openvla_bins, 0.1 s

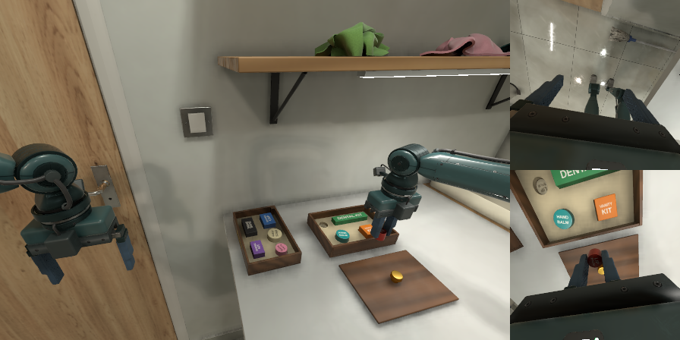R 330 160 572, 0 88 48, 97 -11 20, 25. L -299 183 405, 0 89 46, 97 -11 21, 110. Base. Camera 511, 0 -89 -46

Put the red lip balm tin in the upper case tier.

115 122 140 128 128 128 51 128 128 128 128 128 128 255 128 128 128
